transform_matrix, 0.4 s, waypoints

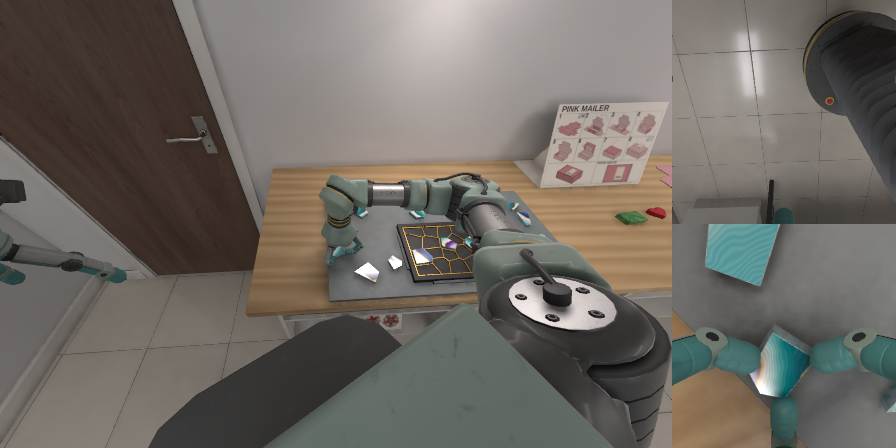R 439 -258 19, 0 0 -100, -100 2 0, 35, tips 0 -24 132, 23 13 132, -23 13 132. L 395 221 316, 0 0 -100, 0 -100 0, 142, tips 0 82 147, 71 -41 147, -71 -41 147. Base. Head -31 48. Camera 93 -41 612, 57 -34 -75, -51 -86 0
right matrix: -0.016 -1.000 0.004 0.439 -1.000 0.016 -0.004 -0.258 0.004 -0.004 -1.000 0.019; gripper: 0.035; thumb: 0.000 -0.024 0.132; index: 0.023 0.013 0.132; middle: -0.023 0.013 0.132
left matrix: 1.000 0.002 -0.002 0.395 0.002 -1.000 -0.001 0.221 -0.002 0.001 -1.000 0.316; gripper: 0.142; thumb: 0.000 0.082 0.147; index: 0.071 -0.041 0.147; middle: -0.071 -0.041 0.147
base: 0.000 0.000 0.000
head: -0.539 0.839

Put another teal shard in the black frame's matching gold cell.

right matrix: 0.019 -1.000 0.003 0.436 -1.000 -0.019 -0.003 -0.265 0.003 -0.003 -1.000 0.035; gripper: 0.020; thumb: 0.000 -0.022 0.130; index: 0.017 0.010 0.129; middle: -0.018 0.010 0.130
left matrix: 1.000 0.002 -0.003 0.395 0.002 -1.000 -0.001 0.221 -0.003 0.001 -1.000 0.316
head: -0.537 0.838
